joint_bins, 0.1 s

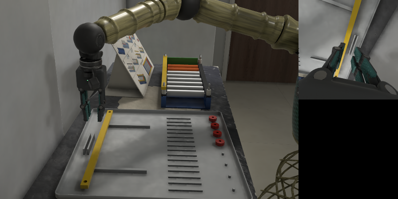R joints 106 10 73 68 -71 -84 -32, 877 97 888, 1 -1 -100, 100 -5 1, 29. Torso joints 479. Base. Camera 720 989 1335, -1 -91 -41, -100 1 1

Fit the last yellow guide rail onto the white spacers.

127 130 127 132 128 132 132 65 128 128 128 128
